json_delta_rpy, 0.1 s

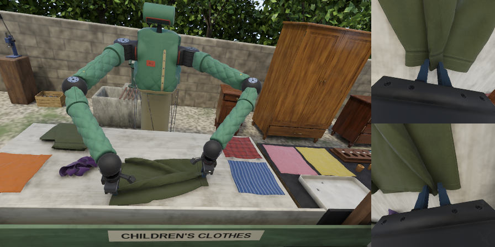R 940 -128 833, -24 0 -97, 97 1 -24, 23. L 814 309 838, -24 0 -97, -97 -1 24, 21. Base. Camera 1568 56 1565, -86 13 -48, 8 99 12

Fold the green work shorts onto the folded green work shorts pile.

{"right": {"position": {"x": 0.2, "y": 0.0, "z": 0.8}, "rotation": {"roll": -0.1, "pitch": -0.7, "yaw": 0.0}, "grip": 0.31}, "left": {"position": {"x": 0.1, "y": 0.6, "z": 0.3}, "rotation": {"roll": 0.2, "pitch": -0.6, "yaw": 0.0}, "grip": 0.34}}
